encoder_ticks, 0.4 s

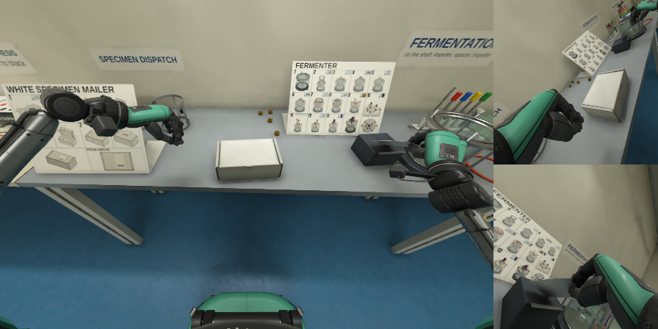R joints -15 40 23 118 -21 -28 63, 521 -501 975, 74 -33 -59, 54 -24 81, 0, tips 15 40 123, 21 51 125, 4 52 125, -12 47 121, -28 49 109. L joints 33 58 -15 117 79 -63 -7, 507 195 999, 15 -24 -96, -73 63 -28, 0, tips 13 -40 124, 22 -49 125, 4 -53 125, -12 -51 122, -27 -53 109. Torso joints 243. Base. Head 0 40. Camera 139 0 1295, 68 0 -73, 0 -100 0
1879,2498,2309,3389,1806,1727,2766,0,15,40,123,21,51,125,4,52,125,-12,47,121,-28,49,109,2429,2704,1874,3374,2952,1336,1974,0,13,-40,124,22,-49,125,4,-53,125,-12,-51,122,-27,-53,109,243,0,0,2048,2048,2503

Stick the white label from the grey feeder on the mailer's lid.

1877,2556,2300,3495,1847,1604,2741,0,17,50,119,20,43,122,5,48,123,-12,47,120,-28,49,109,2430,2704,1875,3374,2953,1335,1974,0,14,-45,123,21,-50,125,4,-52,125,-12,-51,122,-27,-53,109,243,0,0,2048,2048,2503
